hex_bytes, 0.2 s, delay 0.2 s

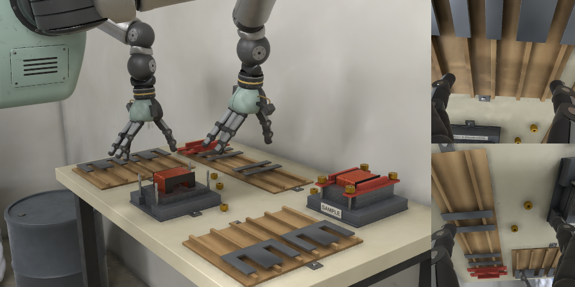R 60 362 1305, -9 99 13, -83 0 -56, 126, tips 0 -74 145, 23 101 131, 0 72 147, -23 101 131. L -195 421 1468, 4 100 -7, 83 1 56, 126, tips 0 74 145, 23 -103 129, 0 -72 147, -23 -102 129. Base. Camera 470, -1 27 96, 100 3 0

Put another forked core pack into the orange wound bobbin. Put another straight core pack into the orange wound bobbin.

7C16A298F8047F37F70008008008008008008008008008008008008009BF8B57E780883D7FF000800800800800800800800800800800800800800800800
